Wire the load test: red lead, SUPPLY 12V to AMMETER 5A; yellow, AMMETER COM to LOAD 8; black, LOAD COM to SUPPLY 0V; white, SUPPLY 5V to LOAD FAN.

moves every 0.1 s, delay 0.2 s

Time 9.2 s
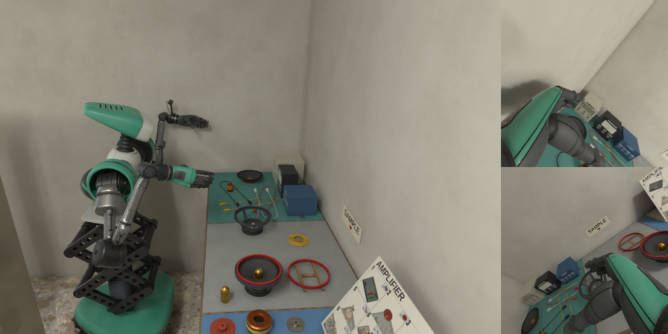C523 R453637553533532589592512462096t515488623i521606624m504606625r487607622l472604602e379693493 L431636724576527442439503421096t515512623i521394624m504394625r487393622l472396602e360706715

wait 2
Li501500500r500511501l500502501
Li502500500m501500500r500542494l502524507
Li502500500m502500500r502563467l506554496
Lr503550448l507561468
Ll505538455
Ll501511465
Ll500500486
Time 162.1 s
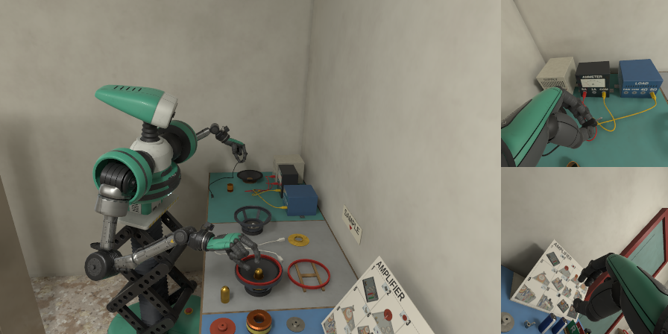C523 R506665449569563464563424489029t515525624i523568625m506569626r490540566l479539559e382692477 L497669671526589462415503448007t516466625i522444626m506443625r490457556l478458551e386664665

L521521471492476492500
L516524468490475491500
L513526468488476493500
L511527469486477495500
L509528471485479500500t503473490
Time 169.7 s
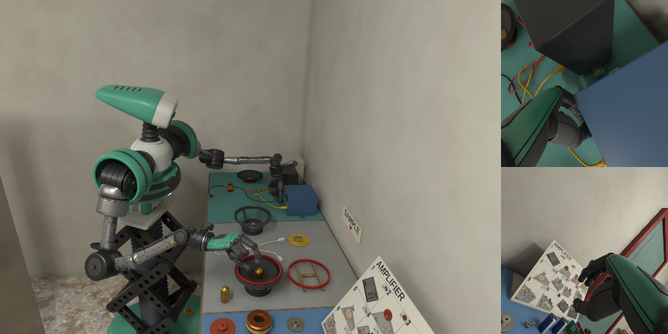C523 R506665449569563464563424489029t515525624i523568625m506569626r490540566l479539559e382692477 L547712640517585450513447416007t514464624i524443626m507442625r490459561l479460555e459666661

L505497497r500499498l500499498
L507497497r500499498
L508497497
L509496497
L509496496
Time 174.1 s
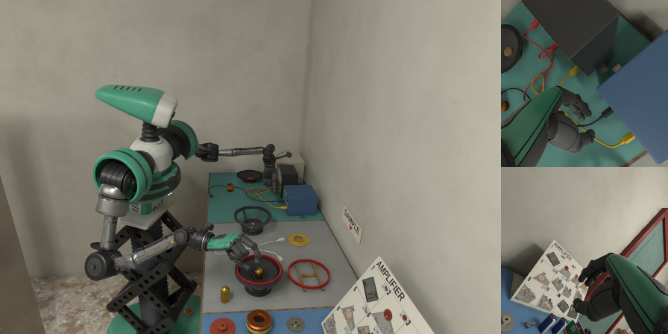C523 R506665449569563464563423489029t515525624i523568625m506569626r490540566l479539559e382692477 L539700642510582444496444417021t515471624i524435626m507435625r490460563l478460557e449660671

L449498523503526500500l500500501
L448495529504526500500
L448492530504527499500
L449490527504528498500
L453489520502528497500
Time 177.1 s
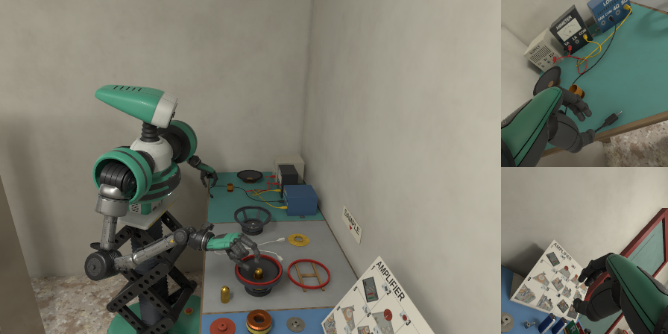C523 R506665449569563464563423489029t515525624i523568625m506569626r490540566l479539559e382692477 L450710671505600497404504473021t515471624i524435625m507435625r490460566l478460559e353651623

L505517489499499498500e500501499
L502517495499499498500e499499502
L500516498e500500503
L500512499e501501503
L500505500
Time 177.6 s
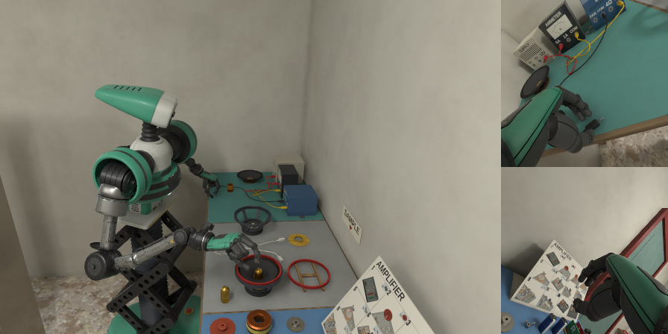C523 R506665449569563464563424489029t515525624i523568625m506569626r490540566l479539559e382691477 L454719664506600496404505472021t515471624i524435625m507435625r490460566l478460559e354652624

hold
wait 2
Lt500497501i500505500m500505500
hold
L500502501t500496501i500506500m500505500
Lt500494500i500506500m500506500
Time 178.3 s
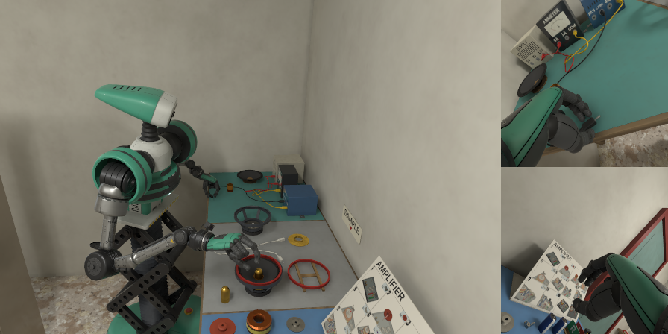C523 R506665449569563464563423489029t515525624i523568625m506569626r490540566l479539559e382691477 L453721664506600496404505472019t515470624i524436626m507436625r490460566l478460559e354652625

Lt500493500i500506500m500505500
Lt500492499m500506500
Lt500491497i499504498m499503498
Lt501481493i498508496m499507496r500500498l501500498
Lt503472489i497512495m499510494r500500497
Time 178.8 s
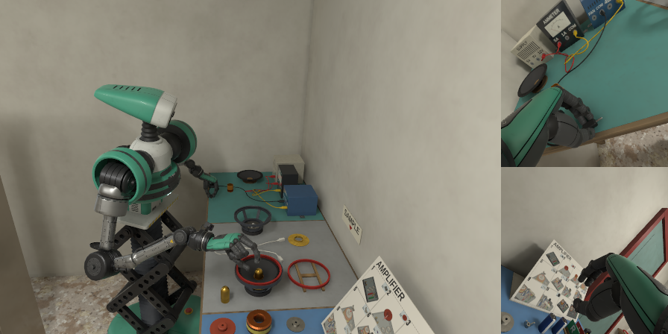C523 R505665449569563464563423489029t515525624i523568625m506569626r490540566l479539559e382691477 L453720664506600496404505472010t515469626i524443626m507444626r490460566l478460559e354652625

Lt503469487m499511494l501500497
Lt503471488i497512495r500500497
Lr500500497l500500498
Lr500500497l500500498
Lt503472489i498513495r500500497l500500498
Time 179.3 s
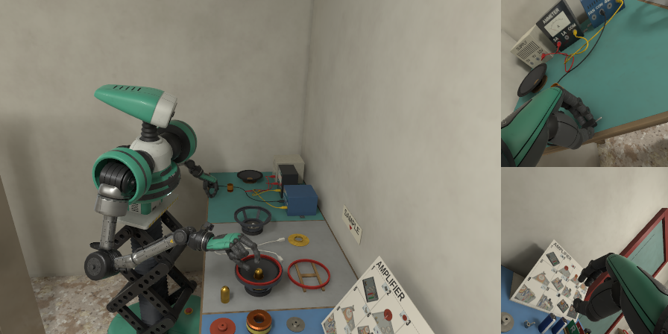C523 R505665449569563464563423489029t515525624i523568625m506569626r490540566l479539559e382691477 L453721664506600496404505472007t515467625i524444625m506445625r490460563l479460556e354652625

hold
Lr500499497l500499498
hold
hold
Lr499499499l500499499
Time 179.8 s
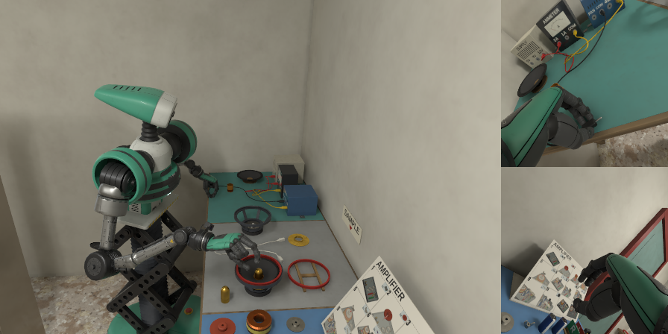C523 R505665449569563464563423489029t515525624i523568625m506569626r490540566l479539559e382691477 L453721664506600496404505472007t515467625i524444626m506445625r491460559l479460553e354652625

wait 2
Lr500499499l500499499
L502498502
L505490505
L508481509500500499500
L509474514501498498500
L511471519501495496500
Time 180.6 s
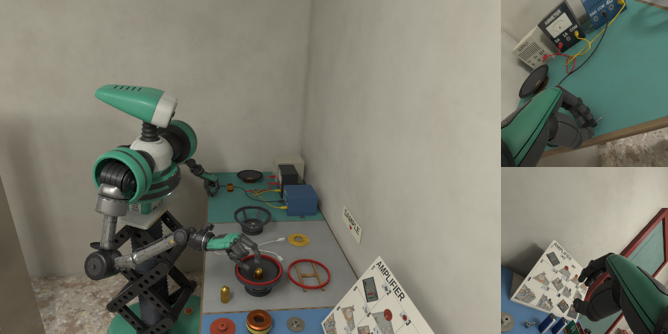C523 R506665449569563464563424489029t515525624i523568625m506569626r490540566l479539559e382691477 L455718665506600496404505472007t515467625i524444626m506445625r490458556l478458551e354652626

L514469525502491493500e502500510
L518466529503489490500e502499512
L521462530503488487500e503499513
L524458526505491486500e504499514
L526455519508496487500e508510510
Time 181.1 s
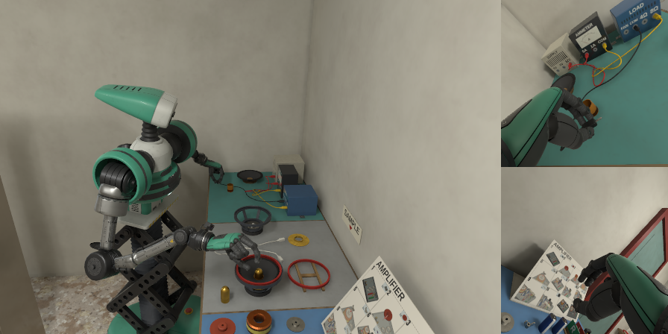C523 R506665449569563464563424489029t515525624i523568625m506569626r490540566l479539559e382691477 L463702677518598500410517460007t515467625i524444626m506445625r490458556l478458551e355651632

L527452513510501489500e515530504
L527452510512503490500e522543501
L528452508514504490500e529544505
L530454508515505491500e528530516
L536460506513505494500e529516532
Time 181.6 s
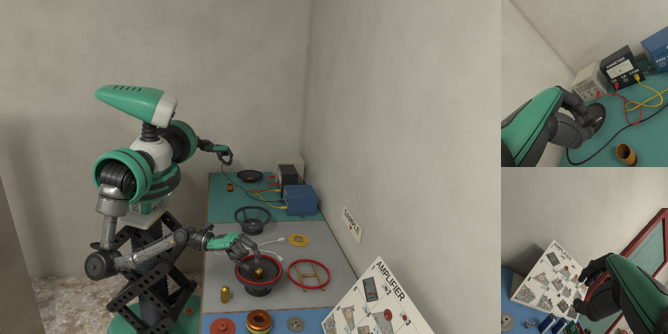C523 R506665449569563464563423489029t515525624i523568625m506569626r490540566l479539559e382691477 L477677686539591515418542462007t515467625i524444626m506444625r490458556l478458551e361660637

L544470503508505497500
L550481494500505499500
L551489483491505501500
L550494474486505503500
L550497471485504505500
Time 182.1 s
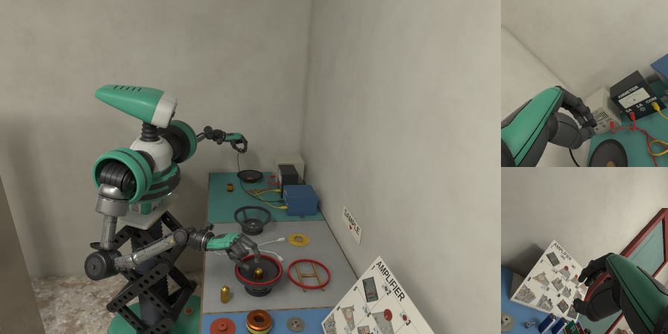C523 R506665449569563464563423489029t515525624i523568625m506569626r490540566l479539559e382691477 L499661687547585522418552475007t515467625i524444626m506444625r490458556l478458551e379669654

L547505477486498505500t502472489i497514494r500499500
L541519488488488504500e540494520
L532533496490480503500e530500510
L523540499490476502500e524506502
L515540499491475501500e520511496
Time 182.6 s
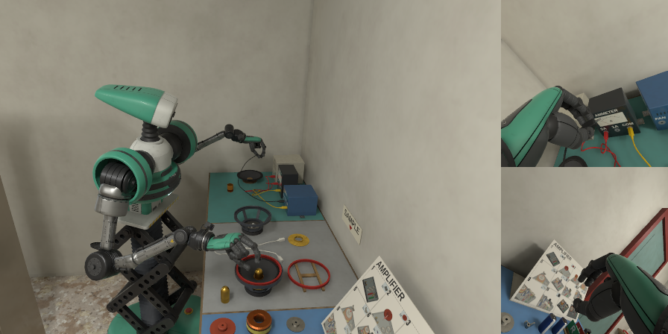C523 R506665449569563464563424489029t515525624i523568625m506569626r490540566l479539559e382691477 L523665675540592502417537458007t514467625i524445625m506444625r490457556l478458551e404667671

L510537499492475500500e518511494
L507535499493478500500
L506531499494481500500
L504522499496486500500
L502510500498493500500
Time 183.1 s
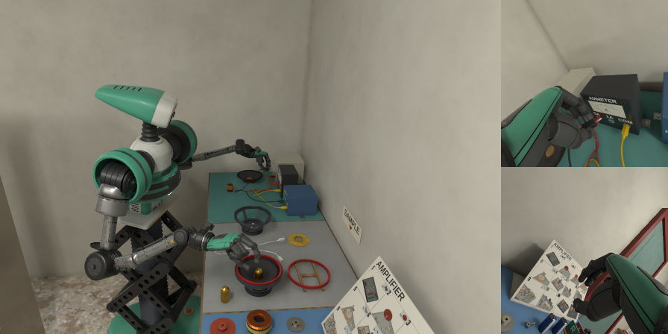C523 R506665449569563464563424489029t515525624i523568625m506569626r490540566l479539559e382691477 L529684675537593505442527423007t514467625i524445625m506444625r490457556l478458551e415671670

hold
L499500500
hold
hold
L502503505498494503500
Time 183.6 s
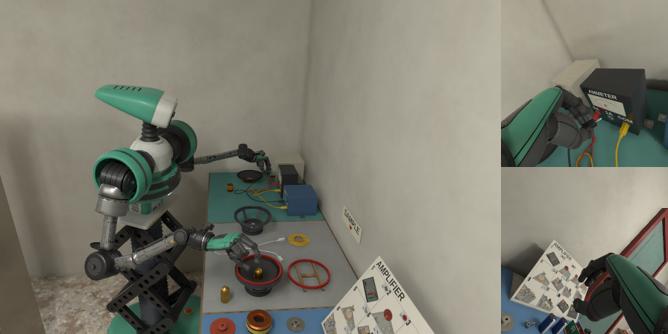C523 R506665449569563464563423489029t515525624i523568625m506569626r490540566l479539559e382691477 L530689675536593506449525417007t514467625i524445625m506444625r490457556l478458551e418674668

L504507510496488506500e521497503
L506508513496484507500e526496504
L506508514496484507500e527496502
L506508514496483506500e527497500
L505508515497483506500t504472489
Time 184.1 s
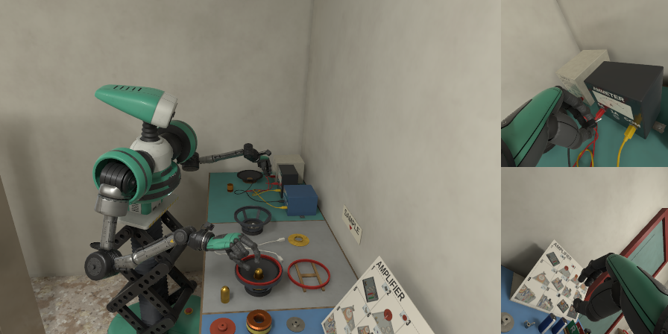C523 R506665449569563464563424489029t515525624i523568625m506569626r490540566l479539559e382691477 L531691679528596507463517409007t514467625i524445625m506444625r490457556l478458551e425673668

L505509516497483507500
L506508517498483507500
L506509518498483506500
L505510521499484506500
L504510525499485506500
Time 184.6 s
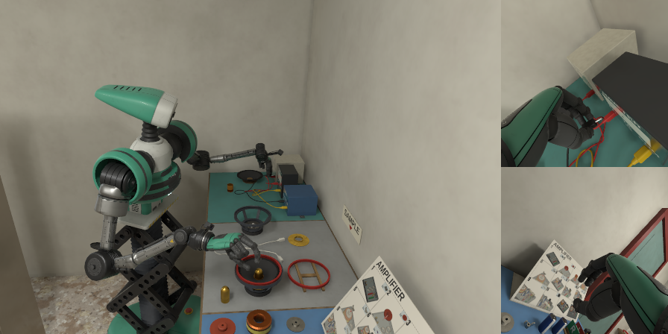C523 R506665449569563464563423489029t515525624i523568625m506569626r490540566l479539559e382692477 L534696688515599508491509401007t514467625i524445625m506444625r490457556l478458551e439671667

L503510528500487505500
L501510530500492503500
L500509531500496501500
L499507533
L498506533e500491507
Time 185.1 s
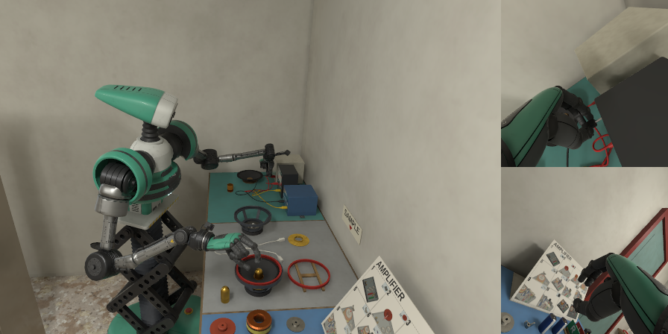C523 R506665449569563464563424489029t515525624i523568625m506569626r490540566l479539559e382692477 L535701701505599509512508401007t514467625i524445625m506444625r490457556l478458551e450668665

L498506532
L498506531
L498504530
L498503528
L498502524
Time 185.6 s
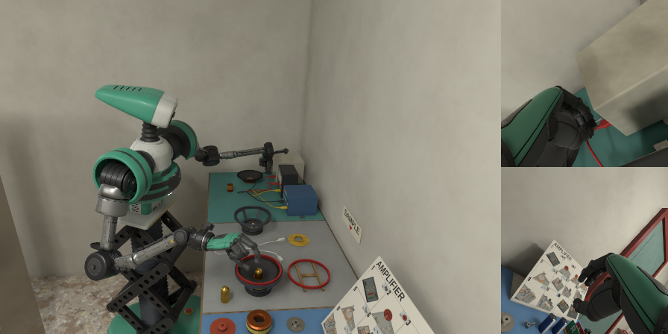C523 R506665449569563464563423489029t515525624i523568625m506569626r490540566l479539559e382692477 L534705719505600508513508401007t514467625i524445625m506444625r490457556l478458551e452664667

L499501519
L499500511
hold
L500500500501500500500
L500499500t505472489i496514494
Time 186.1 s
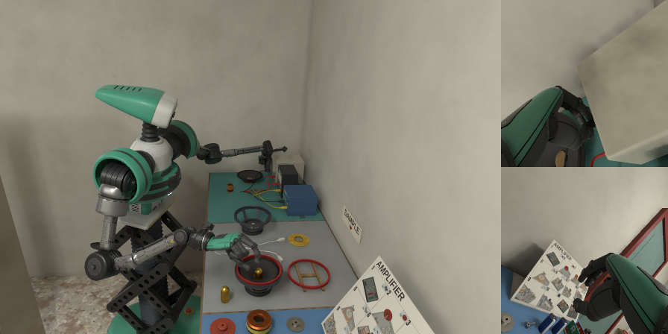C523 R506665449569563464563424489029t515525624i523568625m506569626r490540566l479539559e382692477 L534706729505600508513508401007t514467625i524445625m506444625r490457556l478458551e454661668

L500500500
L502503500
L503507500
L504509500
L505509500
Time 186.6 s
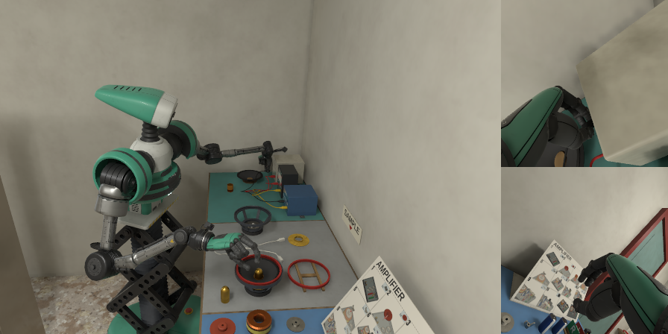C523 R506665449569563464563423489029t515525624i523568625m506569626r490540566l479539559e382692477 L534707729505599509513509401007t514467625i522444625m506444625r490457556l478458551e454661668

L503508500
L502506500
L502504500
L503502500
L505500501
